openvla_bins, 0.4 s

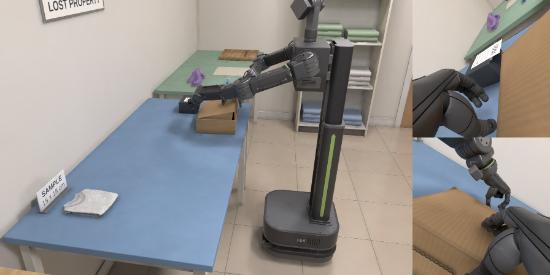R 147 -188 2037, -12 98 16, -99 -13 5, 81, tips 13 -11 103, 18 89 104, 3 89 105, -11 89 102, -23 88 86. L -63 -161 2087, -7 77 63, 33 62 -72, 26, tips 13 -20 104, 20 -59 105, 5 -59 105, -9 -34 55, -18 -33 50. Base. Camera 821, -1 -91 -42

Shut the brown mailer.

129 135 131 128 128 128 253 128 128 128 128 128 128 128 128 128 128 128 128 128 128 128 128 128 128 128 128 128 84 128 128 128 128 128 128 128 128 128 128 128 128 128 128 128 128 128 128
